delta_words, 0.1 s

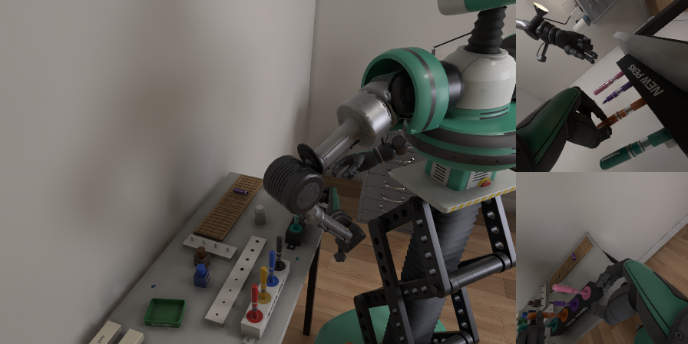R 280 735 1146, -71 29 -64, -52 40 76, 27, tips 15 26 124, 24 68 125, 6 67 125, -10 40 66, -22 39 60. L 145 713 985, -81 -1 59, -59 2 -81, 4, tips 15 -32 124, 16 -58 127, 6 -45 63, -10 -43 56, -22 -42 51. Base. Camera 840, 0 54 84, 100 0 0

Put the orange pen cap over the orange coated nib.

R right 0 open 1t500499500i500500500r500500500l500500500 L right 0 open 1t500501500i500499500r500500500l500500500 B500500500
